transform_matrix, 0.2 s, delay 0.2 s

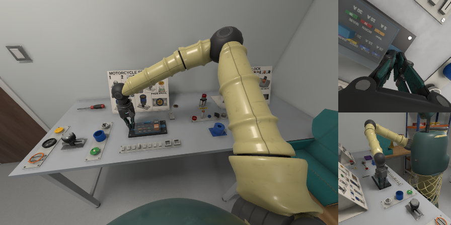R 678 23 32, 0 0 -100, -5 100 0, 8. Base. Head -20 39. Camera 130 -30 533, 73 -27 -63, -34 -94 0
matrix: -0.999 -0.052 -0.001 0.678 -0.052 0.999 0.003 0.023 0.001 0.003 -1.000 0.032; gripper: 0.008
base: 0.000 0.000 0.000
head: -0.350 0.680

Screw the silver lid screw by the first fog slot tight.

matrix: -0.827 -0.563 -0.001 0.674 -0.563 0.827 -0.003 0.033 0.003 -0.002 -1.000 0.033; gripper: 0.019
